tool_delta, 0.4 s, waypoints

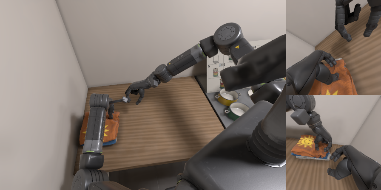R -78 632 611, -30 92 -26, -92 -21 32, 30, tips 15 24 125, 24 69 126, 6 70 125, -10 40 67, -21 39 60. L -199 682 567, 1 100 -3, 16 -4 -99, 27, tips 15 -26 124, 23 -68 125, 6 -68 125, -10 -40 66, -21 -39 59. Base. Camera 764, -3 69 72, 100 4 0

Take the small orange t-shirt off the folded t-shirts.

R500500500500500500501t500500500i500500500m500500500r500500500l500500500 L495491487498500501497t500500500i500501500m500501500r500500500l500500500 B500500500
